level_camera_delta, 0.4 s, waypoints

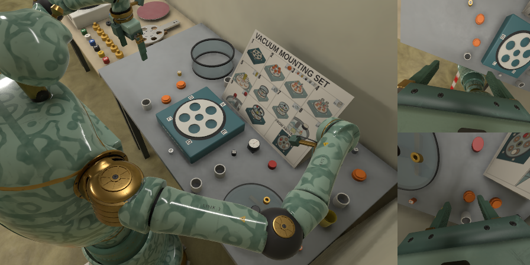R 298 744 361, 0 100 -1, 28 1 96, 62. L -264 580 789, 1 100 1, 71 0 -71, 110. Base. Camera 842, -5 81 58, 100 6 0

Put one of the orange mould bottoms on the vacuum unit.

R525547490500512499500 L500500500500500500500 B500500500
